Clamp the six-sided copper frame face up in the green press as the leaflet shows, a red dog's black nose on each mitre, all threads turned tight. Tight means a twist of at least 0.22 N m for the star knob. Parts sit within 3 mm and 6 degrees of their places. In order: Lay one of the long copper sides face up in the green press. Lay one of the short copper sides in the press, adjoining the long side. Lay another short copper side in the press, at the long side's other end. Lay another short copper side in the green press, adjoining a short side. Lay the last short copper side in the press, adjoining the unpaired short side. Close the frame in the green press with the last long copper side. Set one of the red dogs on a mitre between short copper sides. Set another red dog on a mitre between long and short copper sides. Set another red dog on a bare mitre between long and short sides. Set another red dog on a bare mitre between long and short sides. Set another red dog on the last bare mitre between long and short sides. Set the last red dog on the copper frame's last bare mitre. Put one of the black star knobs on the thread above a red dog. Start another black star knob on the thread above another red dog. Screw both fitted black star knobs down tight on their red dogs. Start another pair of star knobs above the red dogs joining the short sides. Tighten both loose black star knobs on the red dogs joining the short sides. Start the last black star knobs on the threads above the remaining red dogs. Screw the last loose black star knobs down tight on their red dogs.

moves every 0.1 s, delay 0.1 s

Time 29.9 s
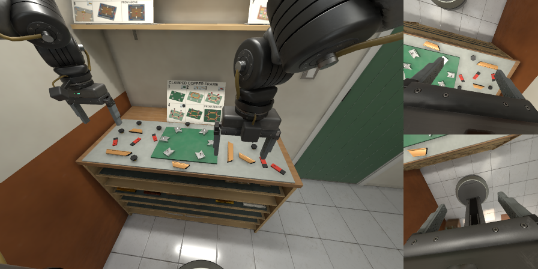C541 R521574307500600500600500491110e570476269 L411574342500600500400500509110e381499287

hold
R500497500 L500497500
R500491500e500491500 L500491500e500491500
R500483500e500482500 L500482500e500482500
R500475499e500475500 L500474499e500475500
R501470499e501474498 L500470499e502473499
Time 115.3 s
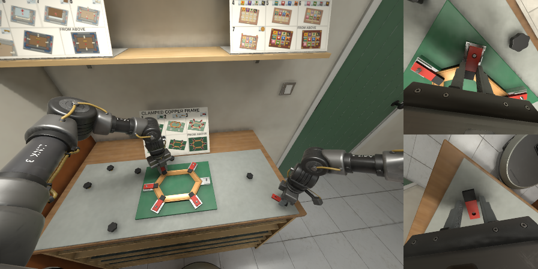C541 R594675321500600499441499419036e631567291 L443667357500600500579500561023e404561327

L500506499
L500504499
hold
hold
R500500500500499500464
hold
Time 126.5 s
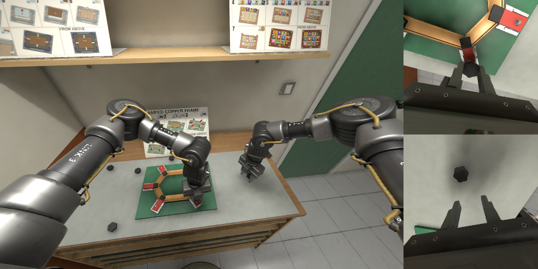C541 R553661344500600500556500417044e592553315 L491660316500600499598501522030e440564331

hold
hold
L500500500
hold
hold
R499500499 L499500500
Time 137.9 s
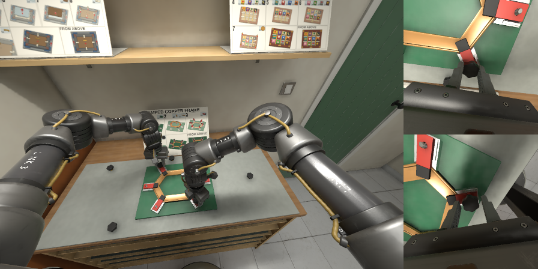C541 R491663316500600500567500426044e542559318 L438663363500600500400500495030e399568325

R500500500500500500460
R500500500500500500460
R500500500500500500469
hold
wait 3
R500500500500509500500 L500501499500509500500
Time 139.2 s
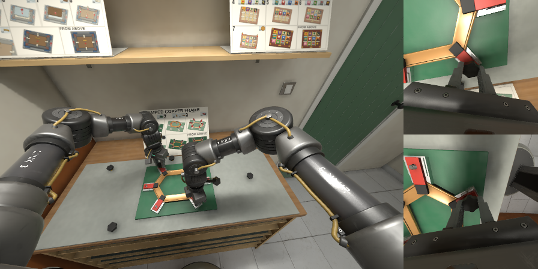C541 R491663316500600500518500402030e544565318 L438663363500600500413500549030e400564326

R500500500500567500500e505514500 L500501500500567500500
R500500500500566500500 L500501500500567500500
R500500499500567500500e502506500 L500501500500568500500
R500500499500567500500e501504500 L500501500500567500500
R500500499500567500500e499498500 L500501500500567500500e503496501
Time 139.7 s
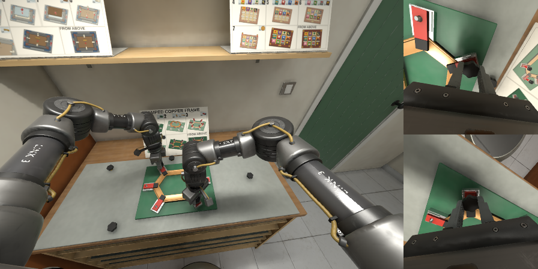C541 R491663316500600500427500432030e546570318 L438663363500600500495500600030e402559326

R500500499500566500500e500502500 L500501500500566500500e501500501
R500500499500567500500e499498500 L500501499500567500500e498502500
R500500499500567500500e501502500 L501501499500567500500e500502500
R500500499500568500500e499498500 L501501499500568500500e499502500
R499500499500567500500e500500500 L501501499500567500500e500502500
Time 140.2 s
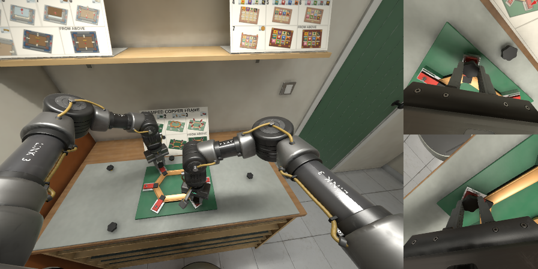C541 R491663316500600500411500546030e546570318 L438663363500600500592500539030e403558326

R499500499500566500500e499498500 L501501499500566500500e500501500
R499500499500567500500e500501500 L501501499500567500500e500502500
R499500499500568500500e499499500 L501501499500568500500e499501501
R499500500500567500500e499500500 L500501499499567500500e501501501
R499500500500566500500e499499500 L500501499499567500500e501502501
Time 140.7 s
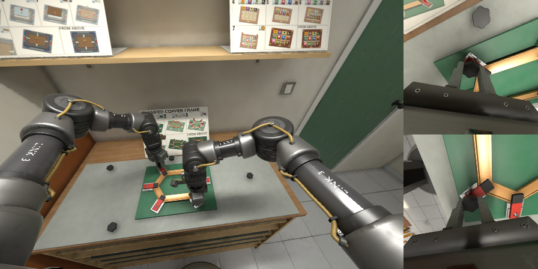C541 R491663315500600500491500600030e546569318 L438663363500600501582500443030e403558326

R499500500500563500500 L500501499500566500500e500500500
R499500500500552500500 L500501499500567500500e500500500
R499500500500536500511 L500501499499564500500
R499500500500519500500 L500501499499552500500
L500501499500536500511
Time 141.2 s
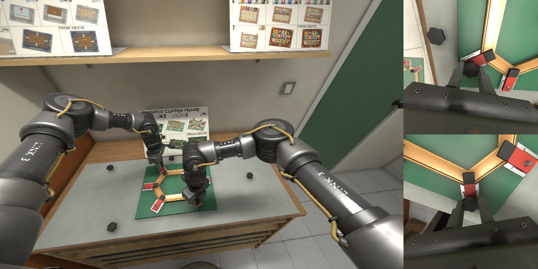C541 R491662316500600500576500565030e547572318 L438662363500600500478500403030e404556327

R500500500 L500501499500519500500
hold
hold
hold
hold
hold
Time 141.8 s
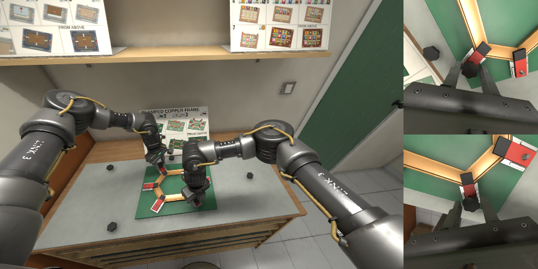C541 R491662315500600500577500563041e547572318 L439663362500600500455500411041e404555327

hold
L501499501
hold
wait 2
R500499500500490500500 L499499500500490500500
R500499500500477500500e498492500 L499499500500477500500
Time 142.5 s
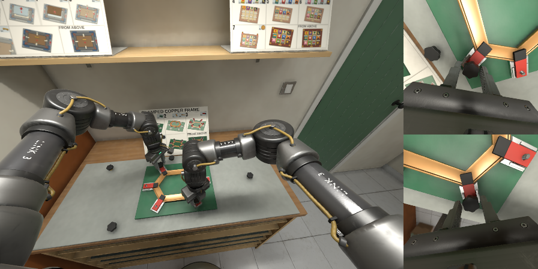C541 R491662315500600500577500563041e547572318 L439662363500600500455500411041e405555327

R500499500500458500500 L500499500500458500500
R500500499500444500500 L500500499500444500500
R500501499500435500500e495482500 L500501499500436500500
R500499500500433500500 L500500500500433500500
R500499500500433500500 L500500500500433500500
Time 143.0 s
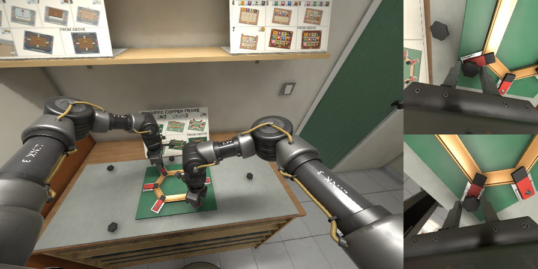C541 R491664315500600500518500598041e545568318 L439664363501600500523500403041e402560326

R500500500500433500500 L500501499500433500500
R500500499500432500500e491480500 L500500499500433501500
R500499500500433500500e494488499 L500499500500433500500
R501499500500433500500 L500500500500433500500
R500499500500433500500e500499500 L500500500500433500500
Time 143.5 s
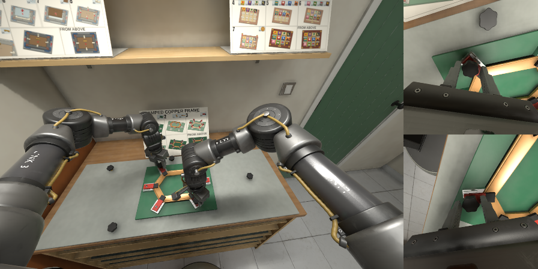C541 R491662315500600500414500550041e541558318 L439662363500600500599500489041e398568325

R500500500500434500500e501501501 L500500500500434501500
R500501499500434500500e502503499 L500500500500433501500e502502500
R500500500500433500500e501501501 L501500499500433500500
R500500500500433500500e500498500 L501499500500434500500e502496501
R500500500500433500500e501500501 L500500499500433500500
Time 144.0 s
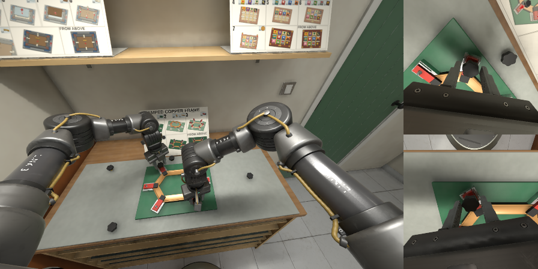C541 R491663315500600500411500455041e541559318 L439663363500600500563500578041e398571324

R500500500500433500500e500500500 L500500500500433500500e501497501
R500500500500433500500e501500501 L500500499500433500500
R500499500500433500500e501500499 L500499500500434500500e501497501
R500499500500434500500e500499500 L500500500500433500500
R500500499500434500500e501502500 L500500500500434500500e501499501
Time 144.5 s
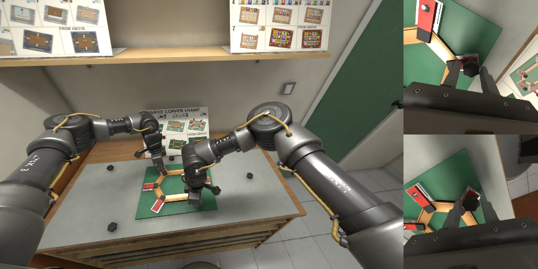C541 R491663316500600500513500401041e541559318 L439663363500600500448500586041e398571324

R500500500500433500500e500499499 L500500499500433500500e501498501
R500500500500435500500e502502499 L500499500500436500500e501496501
R501500500500447500500 L500500500500447500500
R501500499500462500484 L500500500500462500483
R500500500500480500500 L500500499500479500500
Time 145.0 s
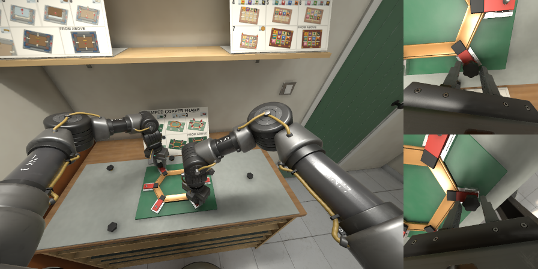C541 R491663316500600500588500452041e541559318 L439663363500600500400500509041e399570324

R500500500500492500500
hold
R500500500500502500500 L501500500500502500500
R500500500500511500492 L501500500500511500493
R500500500500523500500 L501500500500523500500
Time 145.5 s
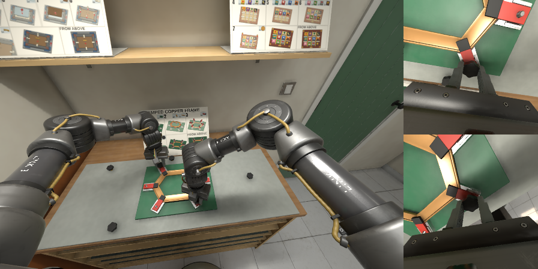C541 R491663316500600500594500467030e541558318 L439663363500600500400500492030e398571324

R500500500500541500500 L501500500500541500500e503489502
R500500500500556500500 L501500500500556500500
R500500500500565500500 L501500500500565500500
R500500500500567500500 L501500500500567500500
R500500500500567500500 L501500500500567500500
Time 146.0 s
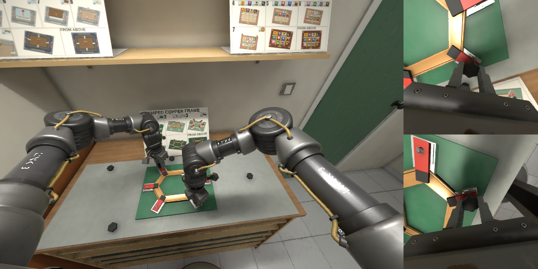C541 R491663316500600500552500414030e543563318 L438664363500600500418500557030e399568325

R500500500500567500500 L501500500500567500500e505487503
R500500500500567500500e503511500 L501500500500567500500
R500500500500566500500e501505500 L501500500500566500500
R500500500500566500500e500499500 L501500500500566500500
R500500500500567500500e500501500 L501500500500567500500
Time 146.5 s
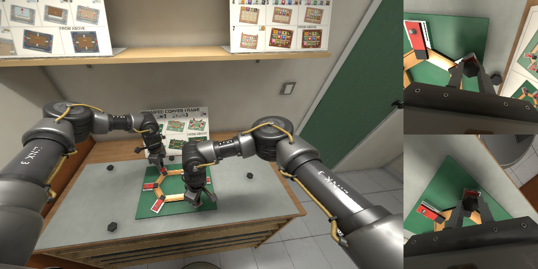C541 R491663316500600500437500422030e546569318 L438663363500600500526500597030e402560326

R500500500500567500500e500499500 L501500500500567500500e505491502
R500500500500567500500e501502500 L501500500499568500500e502498502
R500500500500567500500e500499500 L501500499500568500500
R500500500500567500500e501502500 L501500499500567500500e499500500
R500500499500568500500e499499500 L501500499500567500500e499502499
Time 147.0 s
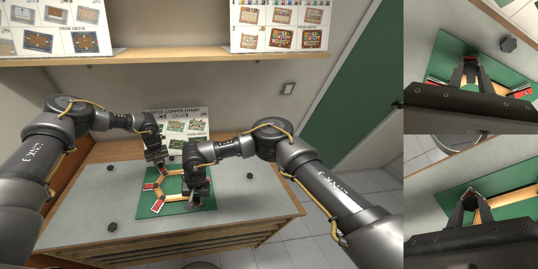C541 R491663316500600500402500522030e546569318 L439663363500600501598500519030e403557327

R500500500500567500500e500501500 L501500499500566500500e499503499
R500500500500567500500e499497500 L501500499500567500500e500501499
R500500500500567500500e500502500 L501500499500567500500e501501500
R500500500500567500500e499499500 L501500499500567500500e501501499
R500500500500567500500e500502500 L501500499500567500500e500500500
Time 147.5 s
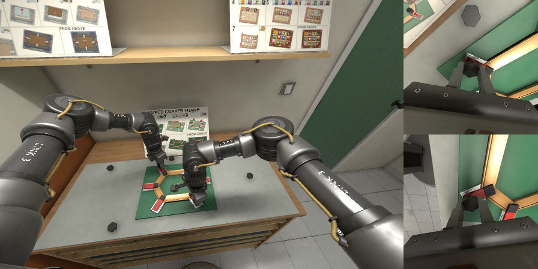C541 R491663316500600500477500597030e546570318 L439663363501600500561500421030e403558327

R500500500500567500500e499498500 L501500500500567500500e501499500
R500500500500564500500 L500500500500564500500e500501500
R500500500500552500500 L500500500500552500500
R500500500500538500511e501508499 L500500500500538500511
R500500500500521500500 L500500500500521500500e501497501
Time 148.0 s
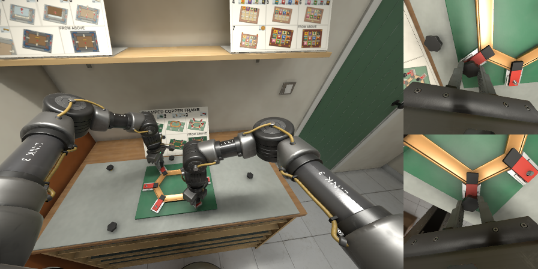C541 R491662316500600500565500576030e547570318 L439662363501600500472500404030e403557327

hold
hold
hold
hold
R500500499500489500500 L501499499500489501500
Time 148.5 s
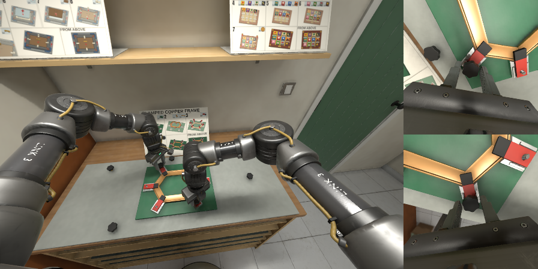C541 R491664316500600500577500563041e547572318 L439664363501600500455500411041e404558327

R500500499500477500500 L501499499500476501500
R500500500500458500500 L500500500500458500500
R500500500500444500500e494484501 L499501500500445500500
R500500500500435500500 L500501500500436500500
R500499500500433500500 L500500500500433500500
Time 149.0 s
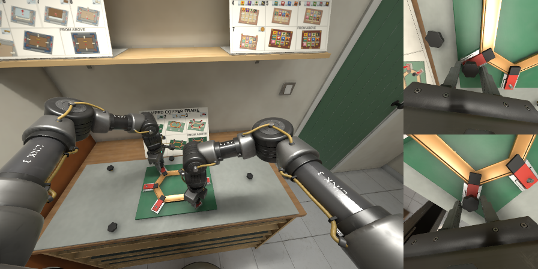C541 R491663316500600500529500596041e545567318 L439663363500600500512500401041e401562326

R500499500500433500500 L500499500501433500500
R500500499500433500500e490482499 L500500500500433500500
R500500499500434500500 L501500499500433500500
R500500500500433500500e494489499 L500500500500433500500
R500500500500434500500e500496500 L500500500500434501500e499510498
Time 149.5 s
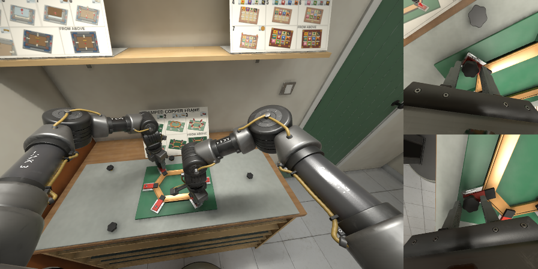C541 R491663315500600500427500568041e541559318 L439663363501600500595499468041e398569325

R500499500500434500500e500499501 L500500500500434501500
R501499500500433500500e501501500 L501500499500433500500e500503500
R501500500500432500500 L501500499500432500500
R500500500500434500500e501501500 L500499500500433500500e500498500
R499500500500433500500e500500501 L500500500500433500500
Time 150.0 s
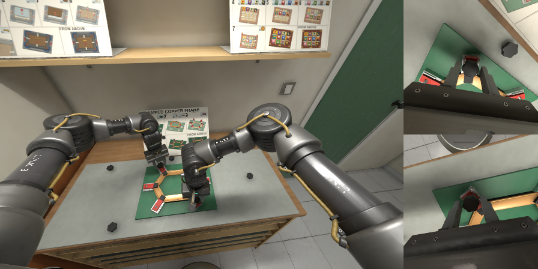C541 R491663316501600500406501465041e541559317 L439663363500600500571500570041e398572324

R500500499500433500500e503502501 L499500500500433501500e502497501
R500500500500433500500e503499500 L500500500500434501500e502498500
R500500500500433500500e502498500 L500500500500433501500e503497501
R500500500500433500500e502500500 L501500500500433500500e501500500
R500500500500434500500 L500500500500433500500e500499500
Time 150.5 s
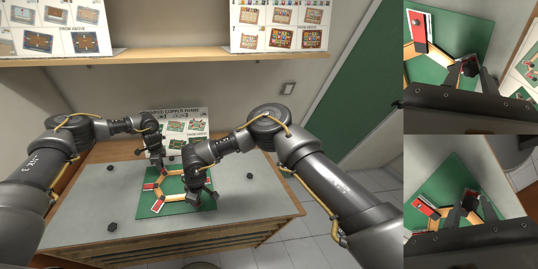C541 R491663315500600500480500402041e541559318 L438663363499600500479500598041e399571324

R500500500500433500500e502499500 L500500499500433500500e500501500
R500499500500432500500e500499500 L500499499500433500500e499500500
R500500499499436500500e502503501 L500499500501436500500
R501500500500447500500 L501500500500447500500
R501500500500462500483 L500500500500462500483
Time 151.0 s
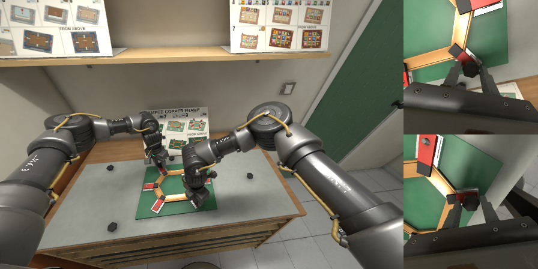C541 R491663315500600500583500445041e541559318 L439663363500600500401500516041e398572324

R500500500500479500500 L500500500500479500500
hold
L501500499
R500500499500502500500 L501500499500502500500
R500500499500511500493 L501500499500511500493
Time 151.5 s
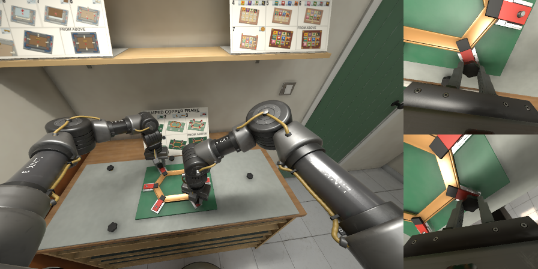C541 R491664316500600500595500469030e540558317 L438664363500600500400500490030e398573324

R500500499500523500500 L501500499500524500500
R500500499500541500500 L501500499500542500500e503491503
R500500500500556500500 L501500499500556500500
R500500500500565500500 L501500499500564500500
R500500500500568500500 L501500500500567500500
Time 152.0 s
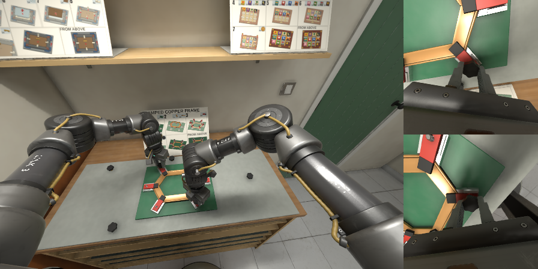C541 R491664315500600500570500428030e543561318 L439664363500600500407500538030e399571324

R500500500500567500500 L501500500500567500500e505487504
R499500500500566500500 L501500500500567500500
R499500500500566500500e504514499 L501500500500567500500
R500500500500567500500e501505500 L501500500499567500500
R499500500500567500500e500501500 L501500499499566500500e508486503
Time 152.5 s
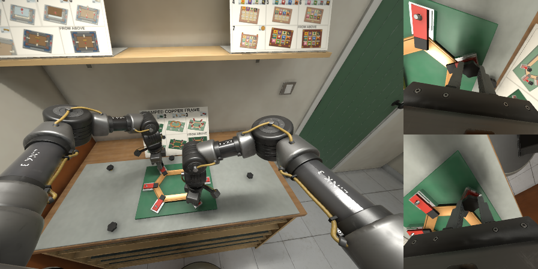C541 R491663316500600500466500406030e546570318 L438663363500600500493500600030e400564326

R500500500500567500500e500501500 L501500499500566500500
R500500500500567500500e499499500 L501500500500568500500
R500500500500567500500e500500500 L501500499499567500500e506492502
R500500500500567500500e499498500 L501500499499567500500e501500500
R500500500500567500500e500500500 L501500499500567500500
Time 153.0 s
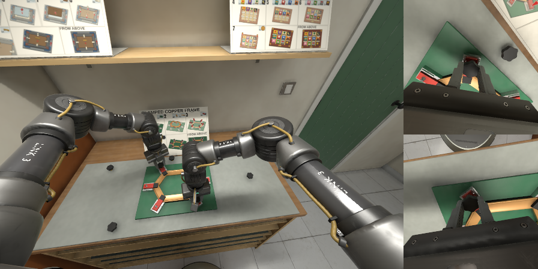C541 R491663316500600500400500500030e546569318 L439663363500600501592500540030e403558327

R500500500500566500500e500498500 L501500499500567500500e500501499
R500500500500568500500e501502500 L501500499500568500500e499502500
R500500500500568500500e500499500 L501500499499567500500e500502500
R500500500500567500500e501502500 L501500499500566500500e501501499
R500500500500567500500e499499500 L501500499500567500500
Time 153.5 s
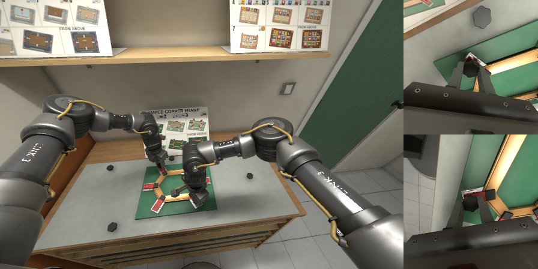C541 R491663315500600500446500584030e546570318 L439663363501600500584500445030e403558326

R500500500500567500500e501502500 L501500500500567500500e503500500
R500500500500566500500e499499500 L501500499500567500500e499503499
R500500500500565500500e500502500 L501500500500565500500
R500500500500553500500 L501500500500553500500e503497501
R500500500500538500511 L501500500500538500511
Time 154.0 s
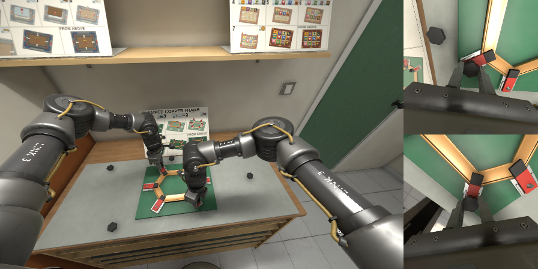C541 R491663315500600500551500586030e546570318 L439663363501600500488500401030e403558327

R500500500500521500500 L501500500500520500500
R500500499 L501500500500508500500
hold
hold
hold
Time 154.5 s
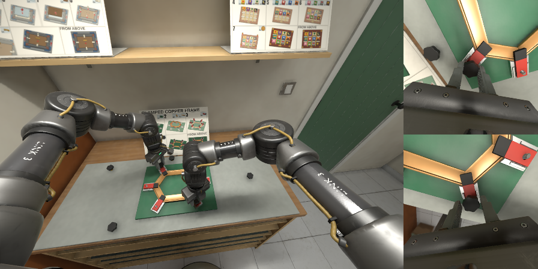C541 R491663315500600500578500563041e547572318 L439663363501600500455500411030e404557327

hold
hold
hold
hold
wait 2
R500500500500489500500 L499499499500490500500
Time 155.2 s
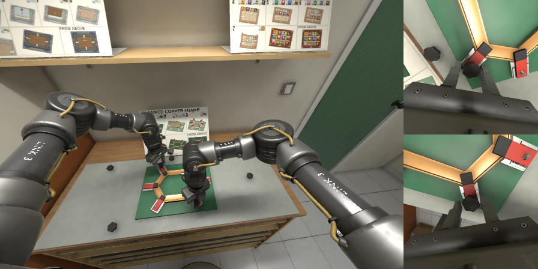C541 R491663315500600500578500563041e547572318 L439663363501600500455500411041e404557327

R500500500500476500500 L500499499500477500500
R500500500500458500500 L500500499500458500500
R500500500500444500500e493484501 L500500500500444501500
R500500500500436500500 L499500500500435501500
R501499500500434500500 L500500500500434500500
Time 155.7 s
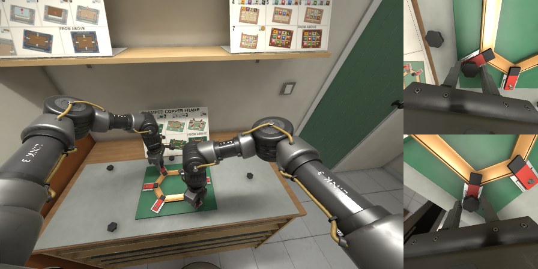C541 R491663316500600500539500592041e545568318 L439663363500600500502500400041e402560326

R501499500500434500500e492481499 L500500500500434500500
R500500500500434500500 L500500500500434500500
R500500500500433500500 L500500500500433500500
R501501499500433500500e496493499 L500501499500433500500
R500499500500433500500e500499501 L501500500500433500500
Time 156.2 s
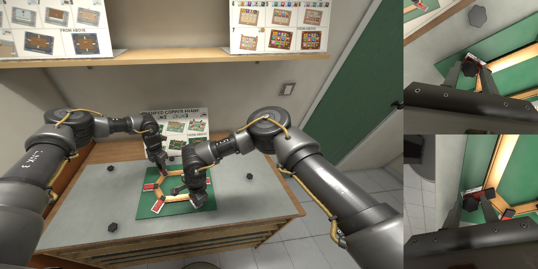C541 R491664316501600500427501569041e541560318 L439664363501600500594499467041e399569325

R500499500500433500500 L500500500500433501500
R500499500500433501500e502500500 L500499500500433501500e501505500
R500500499500433500500e502500500 L500500499500433501500e502500500
R500501499500433500500e502504500 L501500500500433500500e501498500
R500500500500433500500e499502500 L501500500500433500500e499501499
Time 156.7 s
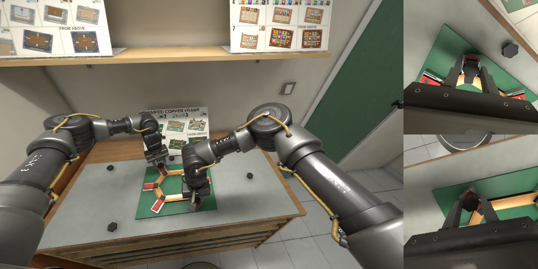C541 R491664315500600500406500465041e541560318 L439664363500600500571500570041e398571324

R500500500500434500500e500499500 L500500500500434500500e500500500
R500499500500433500500e500500500 L500500500500433501500e500500499
R500500500500433500500e501497500 L500500500500433501500e502498500
R500500500500433500500e503500500 L500499499500433500500e501500501
R501500500500433500500 L500499500500434500500e501498501
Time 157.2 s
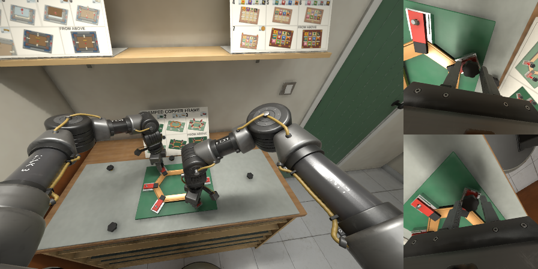C541 R491664315500600500490500401041e541559318 L439664363499600500469500595041e399571324

R500500500500432500500e500498501 L500500499500433500500
R500499500500433500500e501500500 L500500500500433500500e500499500
R500500499499436500500e503504501 L500500499500435500500
R501500500500447500500 L501500500500447500500e501501501
R501500500500462500483 L501500500500462500483
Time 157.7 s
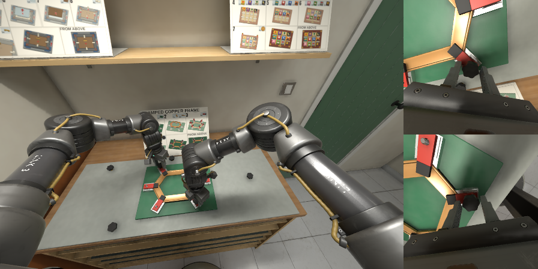C541 R491663315500600500578500437041e541559318 L439663363500600500403500526041e399571324

R500499500500479500500 L500500500500480500500
L499500499500492500500
hold
R500500500500502500500 L501499500500502500500
R500500500500511500492 L501499500500511500500
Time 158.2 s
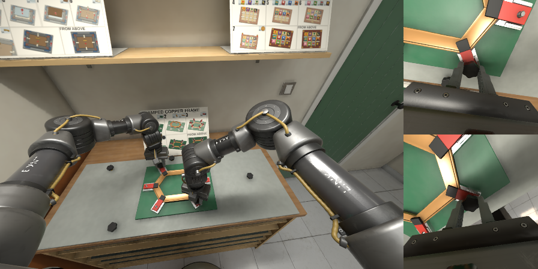C541 R491663315500600500595500469030e540557317 L439664363500600499400500490030e398572324

R500500500500524500500 L501500500500523500493
R500500500500542500500 L501500500500541500500
R500500500500556500500 L501500500500556500500
R500500500500564500500 L501500500500564500500e503485502
R500500500500567500500 L501500500500567500500
